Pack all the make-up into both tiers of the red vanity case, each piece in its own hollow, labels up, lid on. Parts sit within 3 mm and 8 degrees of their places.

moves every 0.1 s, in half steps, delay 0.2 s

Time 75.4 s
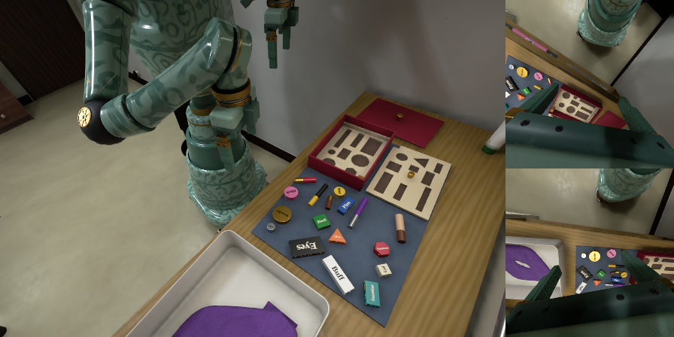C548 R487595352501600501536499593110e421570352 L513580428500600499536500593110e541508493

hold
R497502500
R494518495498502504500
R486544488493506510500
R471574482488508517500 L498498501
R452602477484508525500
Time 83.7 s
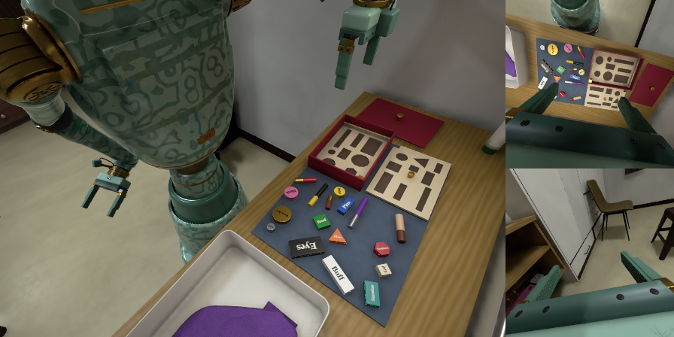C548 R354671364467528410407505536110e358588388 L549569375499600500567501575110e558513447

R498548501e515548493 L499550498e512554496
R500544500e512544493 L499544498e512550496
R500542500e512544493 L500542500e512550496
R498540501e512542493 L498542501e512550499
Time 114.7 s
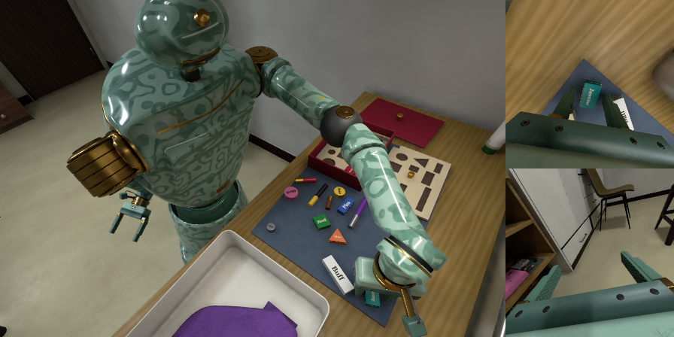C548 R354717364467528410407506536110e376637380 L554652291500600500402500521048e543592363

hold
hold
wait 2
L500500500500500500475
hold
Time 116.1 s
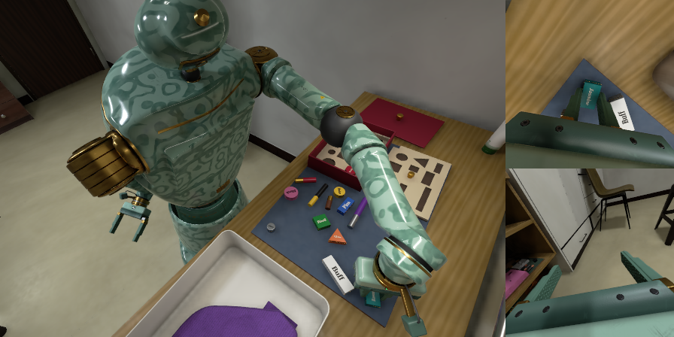C548 R354717364467528410407506536110e376637380 L554652292500600500402500520027e543592363

L504450545500506500500
L506448576500510500500e585478578
L508456600501512502500
L509468610501512502500
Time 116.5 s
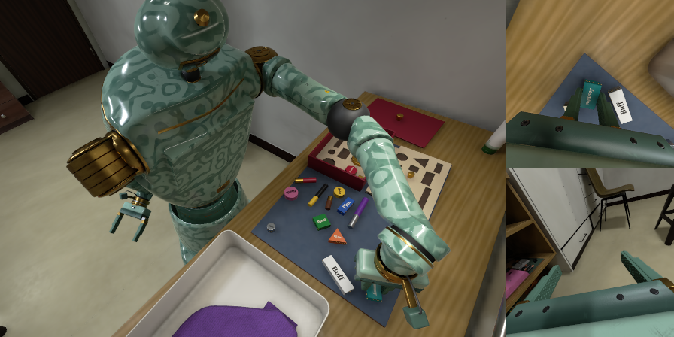C548 R354717364467528410407506536110e376637380 L555647295501600500403501522027e549589368

L509480614501514502500
L509484617501514502500
L509488617503514500500
L509488617503514500500
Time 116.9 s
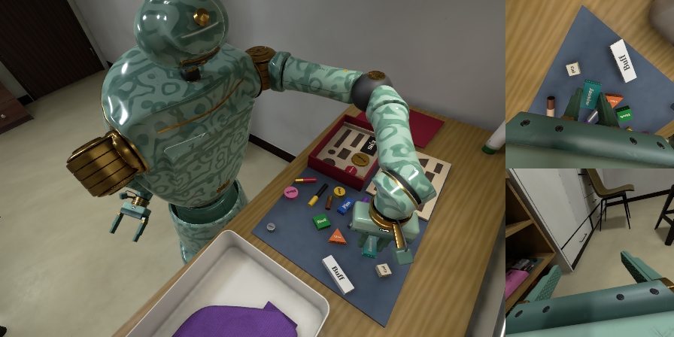C548 R354717364467528410407506536110e376637380 L557640316501600499405501531027e566586389

L508490615502514503500
L509488617501514502500
L511488615503514500500
L509488617503514500500
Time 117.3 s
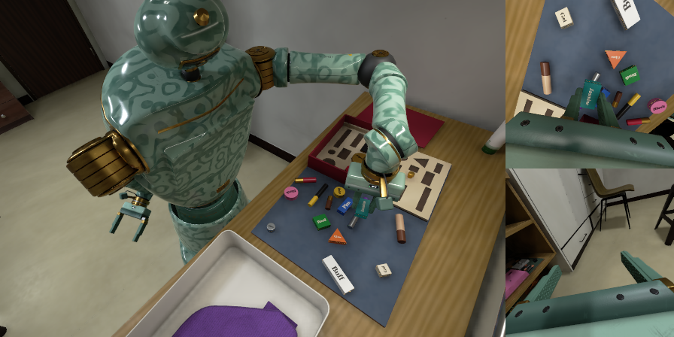C548 R354717364467528410407506536110e376637380 L559637343500600499409501541027e576584417

L508490615501514502500
L509490614501514502500
L511492615501516502500
L509496617503516500500
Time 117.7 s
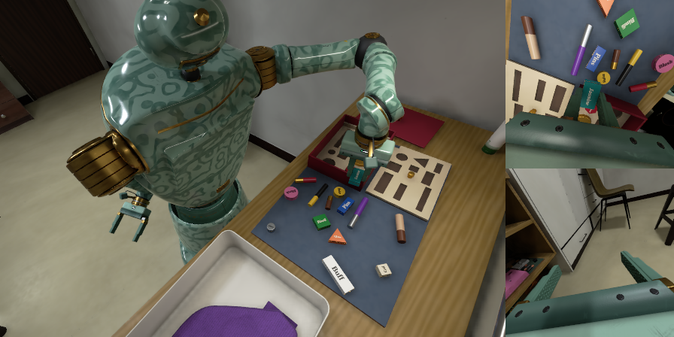C548 R354717364467528410407506536110e376637380 L561635364501600499413501549027e576583435

L509506614503514500500
L509520607501512502500
L505542579500510500500
L503558550
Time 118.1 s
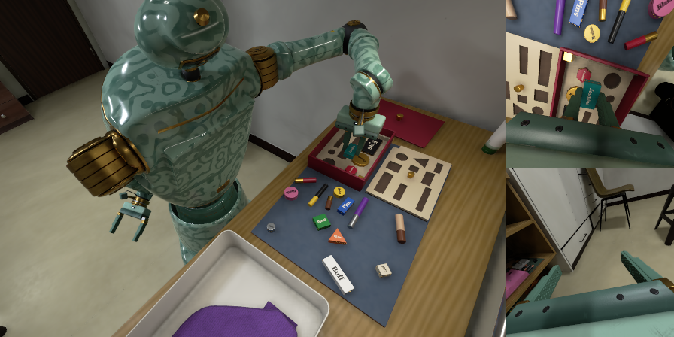C548 R354717364467528410407506536110e376637380 L563635390500600500419501559027e566584465

L503552520502504499500
L502538506
L500518500500500500500
hold
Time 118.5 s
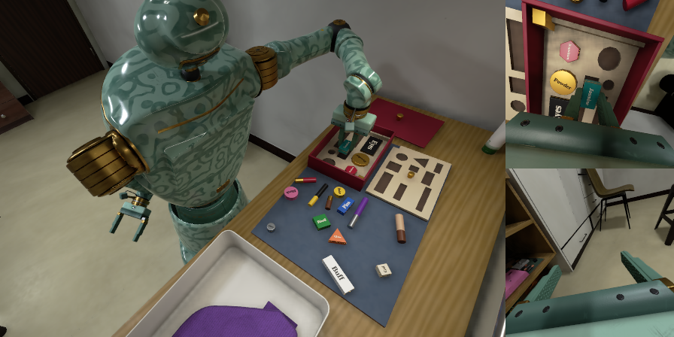C548 R354717364467528410407506536110e376637380 L564646399501600500422500563027e562587471

hold
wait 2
L500504500
L500510500
L500514500
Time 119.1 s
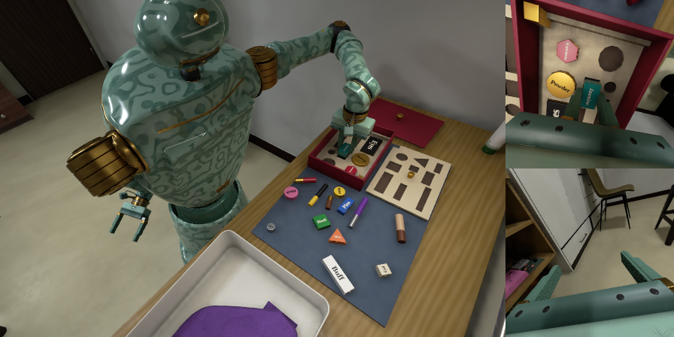C548 R354717364467528410407506536110e376637380 L564647399500600500422500562027e562587472

L500516500
L498514501
L498508501
hold
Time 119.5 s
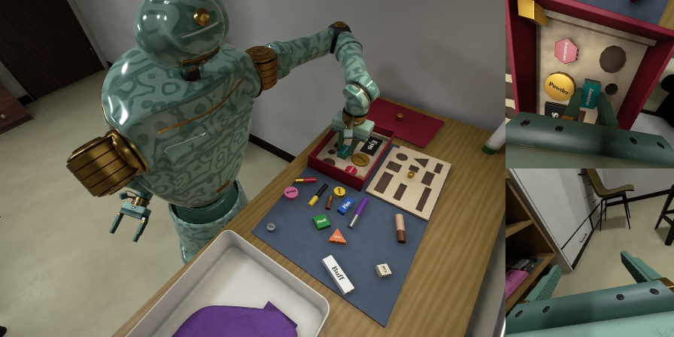C548 R354717364467528410407506536110e376637380 L565650399500600500422500562027e562588471

L500500500
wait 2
L499500498500500500510
L499500498500500500507
hold
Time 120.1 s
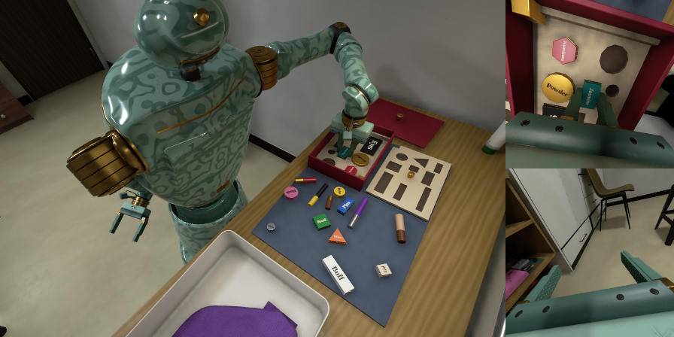C548 R354717364467528410407506536110e376637380 L565651399500600500422500562027e562588471

hold
L498490501
L498476501
L500458490
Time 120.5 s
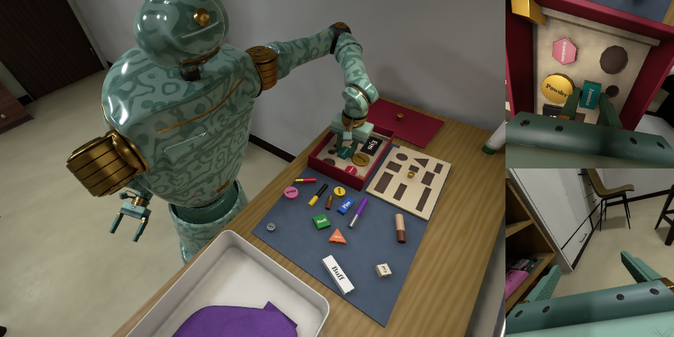C548 R354717364467528410407506536110e376637380 L564651399500600500422500562034e563588471

L499442473
L499442446
L495456418
L494474401500498500500
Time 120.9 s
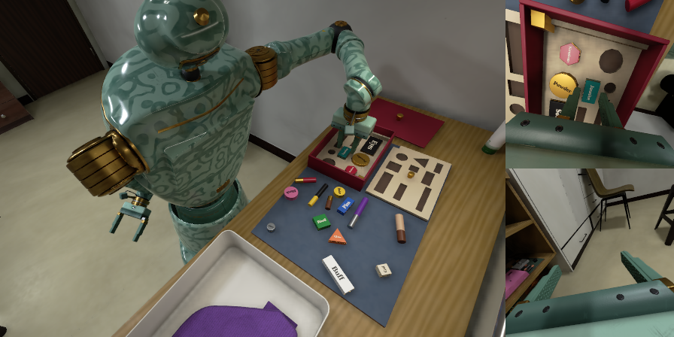C548 R354717364467528410407506536110e376637380 L564644397501600500422501562034e564586469

L493486392
L493494392500498500500
L494502394
L494508391
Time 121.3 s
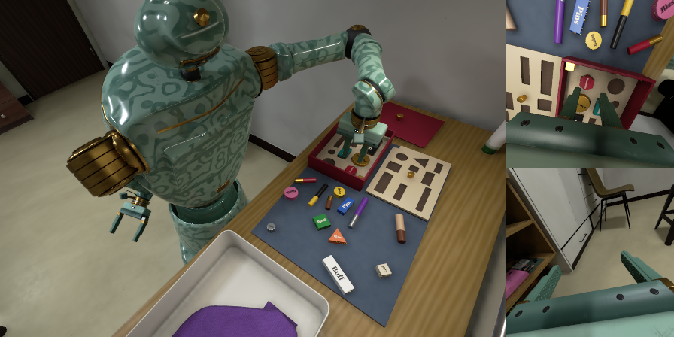C548 R354717364467528410407506536110e376637380 L563637378500600500421500561034e573584449

L494516394
L494526401499498498500
L496538420
L499542446
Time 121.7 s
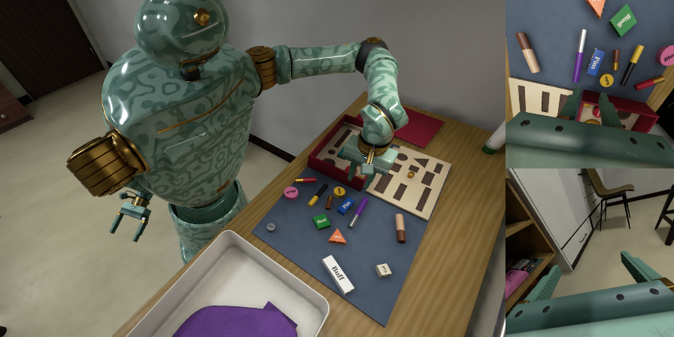C548 R354717364467528410407506536110e376637380 L562638355500600501421500561034e576585426

L499536473497500500500
L500524493
hold
L501502502
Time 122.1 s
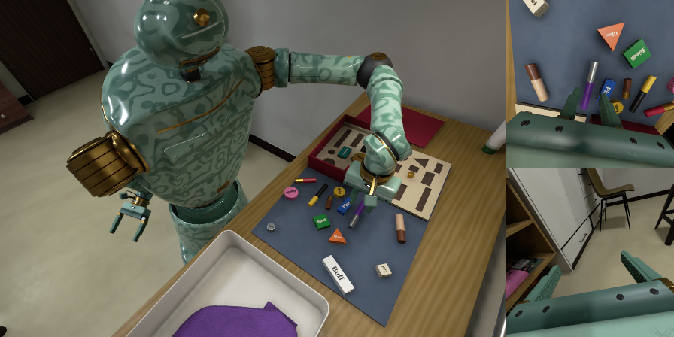C548 R354717364467528410407506536110e376637380 L561646343500600501420500560034e575589414

hold
hold
L500500500500500500489
hold
hold
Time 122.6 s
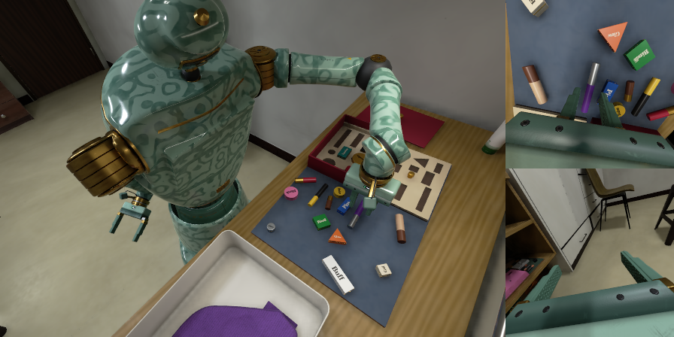C548 R354717364467528410407506536110e376637380 L561647343500600500420500560034e575590414

hold
L500504500
L500512500
L500522500
L498526501
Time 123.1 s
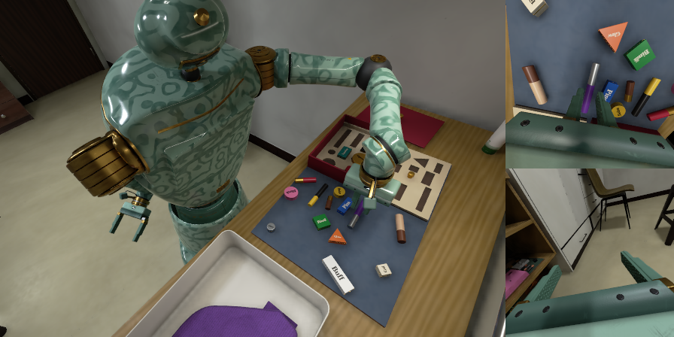C548 R354717364467528410407506536110e376637380 L561648343500600500420500560023e575590414

L498520501
L500510500
hold
hold
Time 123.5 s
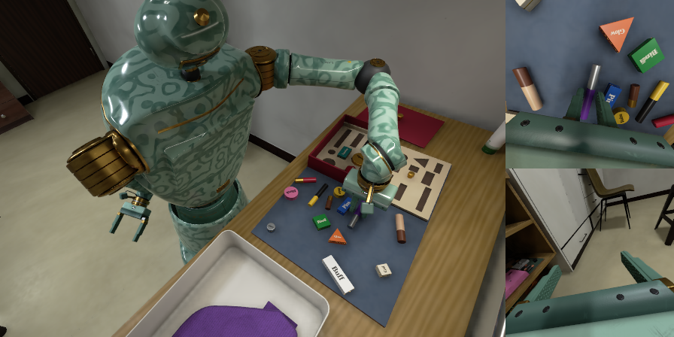C548 R354717364467528410407506536110e376637380 L561652343500600500420500560023e575593414

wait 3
L498498501
hold
hold
L500498500
hold
L500498500500500500487
hold
hold
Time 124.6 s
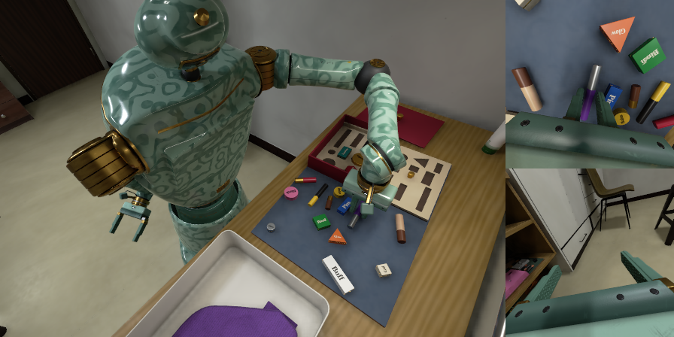C548 R354717364467528410407506536110e376637380 L561653343500600500420500560023e575593414

hold
L500500500500500500494
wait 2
L498482501
L498462501
L501434504
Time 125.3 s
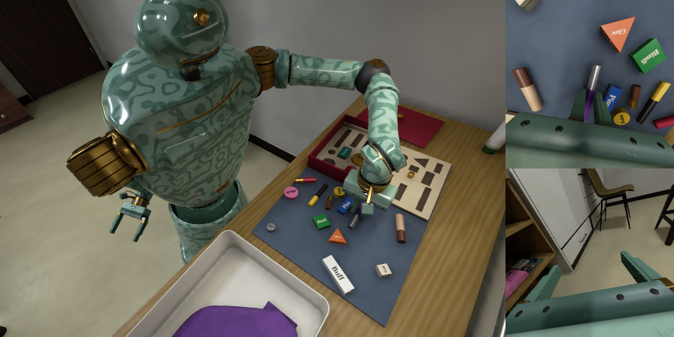C548 R354717364467528410407506536110e376637380 L561652343500600500420500560015e575593414

L507420512
L520428540
L534448570
L540472595500502500500
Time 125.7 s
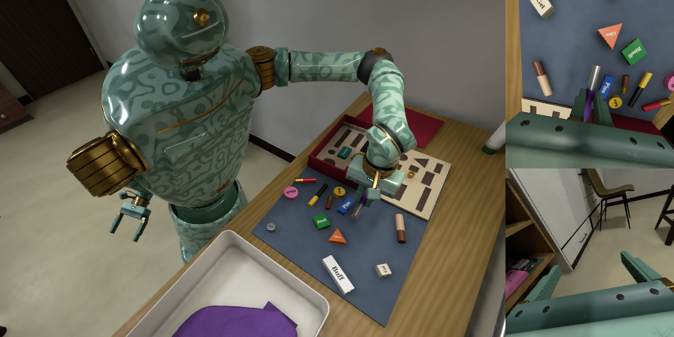C548 R354717364467528410407506536110e376637380 L562639344500600499420501560015e575586415

L541490605
L533504608
L527510613
L517512613
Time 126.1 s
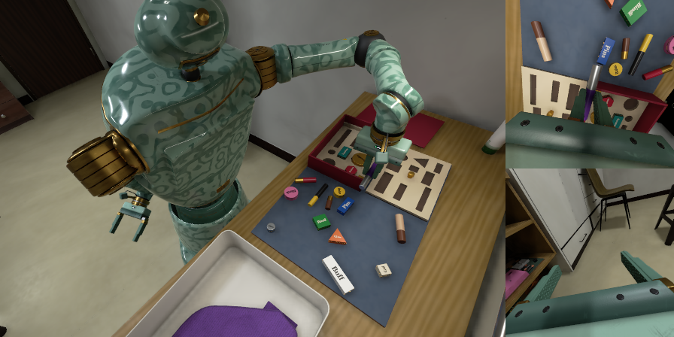C548 R354717364467528410407506536110e376637380 L570634364501600499421501561015e576582434

L508512615
L499512617503502500500
L492512615
L484516611
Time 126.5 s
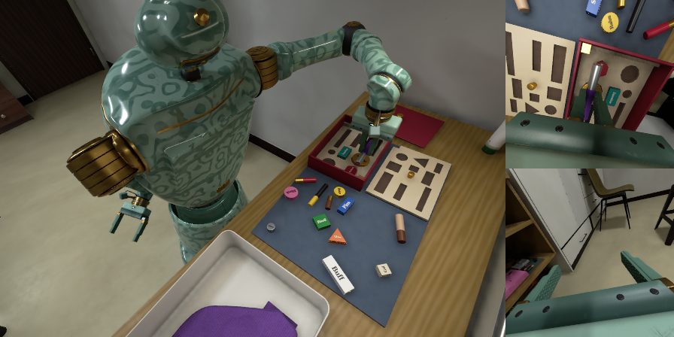C548 R354717364467528410407506536110e376637380 L573637391501600499421501561015e567584463

L477522608
L475528595500502500500
L476536577
L484536545
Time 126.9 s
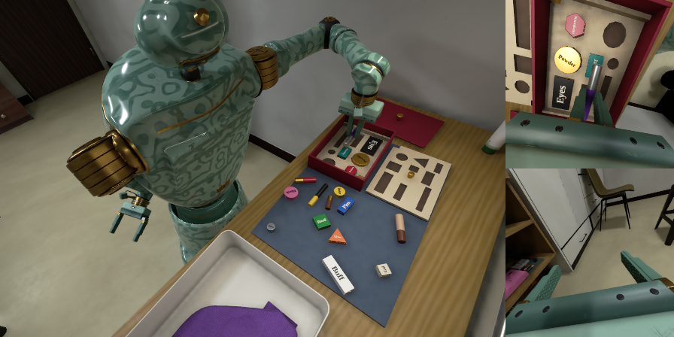C548 R354717364467528410407506536110e376637380 L570640410501600500421501562015e557586479

L493530518
L500518503
hold
hold
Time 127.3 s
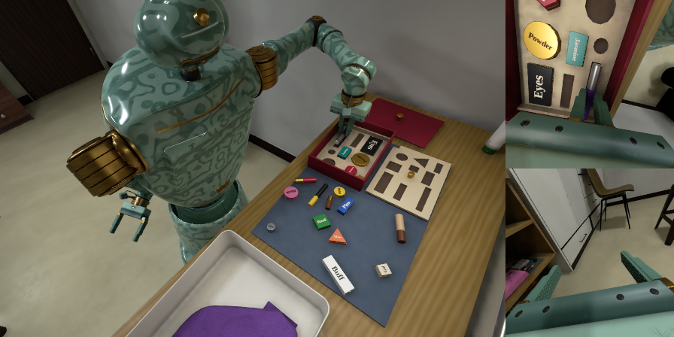C548 R354717364467528410407506536110e376637380 L568647418501600500422501563015e547587488

hold
L500502500
L500508500
L498514501
L500516500
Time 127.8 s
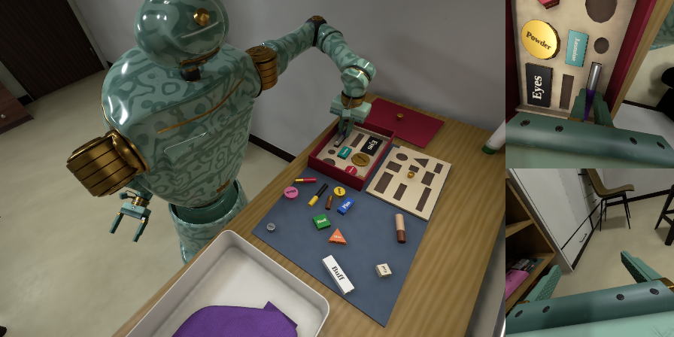C548 R354717364467528410407506536110e376637380 L568648418501600500422501562015e547587488

L500512500
L500508500
L498504501
hold
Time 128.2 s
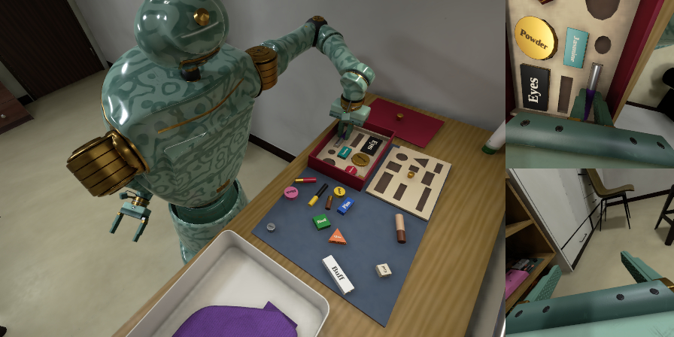C548 R354717364467528410407506536110e376637380 L568651418501600500422501562015e547587488

hold
hold
L500500500500500500510
L500500500500500500509
hold
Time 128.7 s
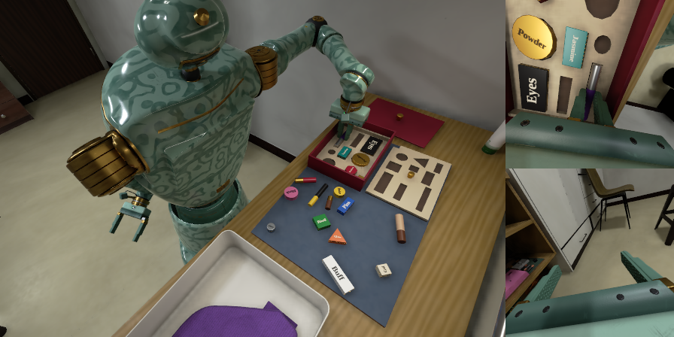C548 R354717364467528410407506536110e376637380 L568651419501600500422501562023e547587488

hold
L500490500
L500474500
L497456490500498500500
L492440470500496500500
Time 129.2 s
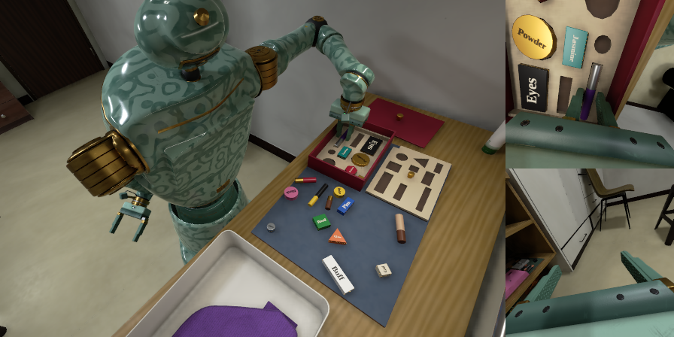C548 R354717364467528410407506536110e376637380 L568650419501600500422501562024e547587488

L487442444501492502500
L484456417501490502500
L485474398500488500500e580486408
L489486390500486500500e576482396
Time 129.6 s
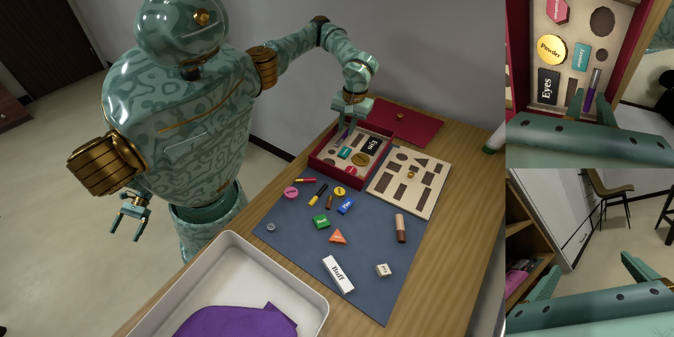C548 R354717364467528410407506536110e376637380 L566640413501600500420501560024e552586484

L494492391500486500500
L500500389500486500500
L509502390499486498500
L514500391497486500500
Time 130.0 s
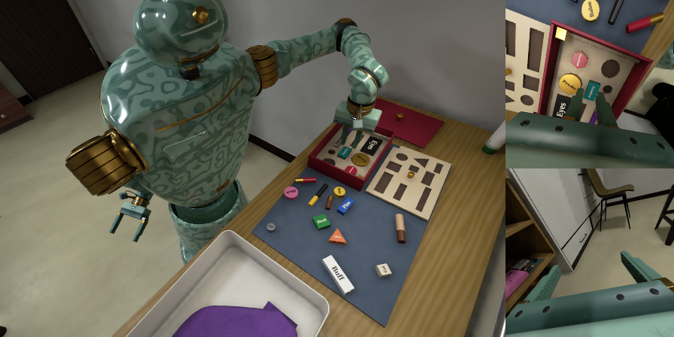C548 R354717364467528410407506536110e377637380 L564636388500600501414500551024e570583457

L520500391497486500500
L528500392499486498500
L535502395499486498500
L542502397499486498500
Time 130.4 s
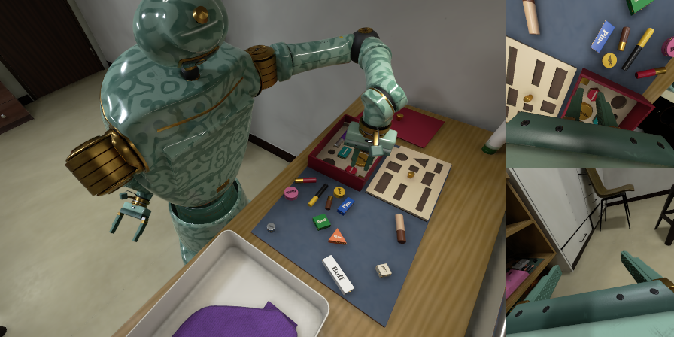C548 R354717364467528410407506536110e377637380 L566636368500600500410500543024e575583440

L547508401497486500500
L553514401497486500500
L553524414499486498500
L548536428499490498500
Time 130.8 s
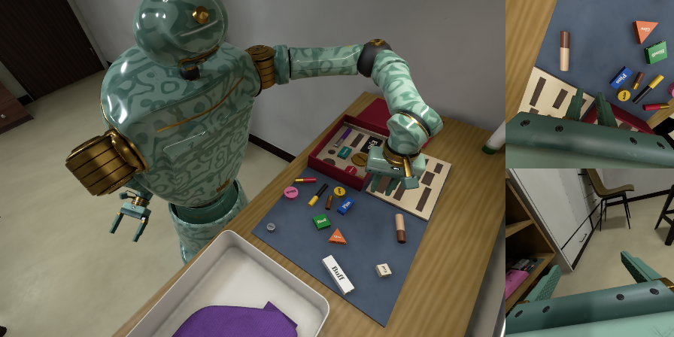C548 R354717364467528410407506536110e377637380 L575637344500600500405500533024e575583414

L535540453499492498500
L520538477
L511526494
L506512501
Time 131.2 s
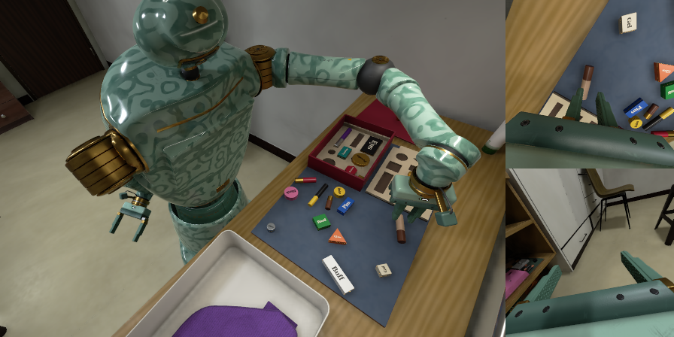C548 R354717364467528410407506536110e377637380 L583644330499600501403499526024e572587401

hold
hold
hold
L500508500
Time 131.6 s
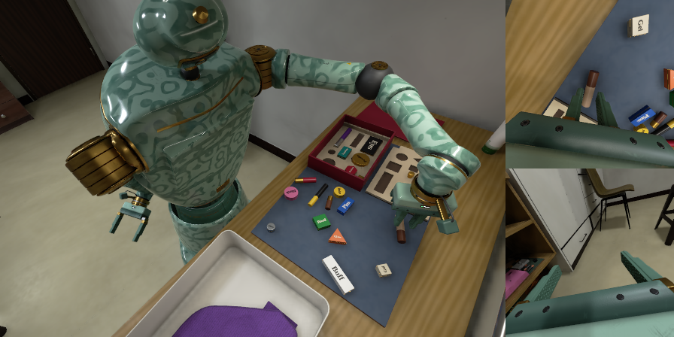C548 R354717364467528410407506536110e377637380 L584647330500600500403500526024e572588401

L500518500
L500526500
L498526501
L498518501
hold
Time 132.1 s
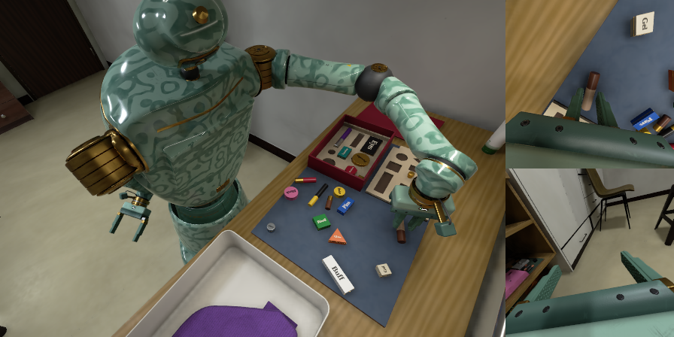C548 R354717364467528410407506536110e377637380 L584650330500600500403500526024e571590401

hold
hold
L500498500500500500490
hold
hold
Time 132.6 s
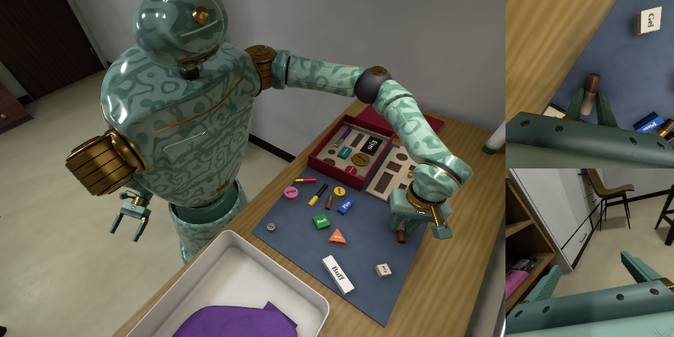C548 R354717364467528410407506536110e377637380 L584652330500600500403500526024e571591401

L498500501500500500493
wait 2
L502484506500500500504
L505470514500502500500
L515456539500506500500
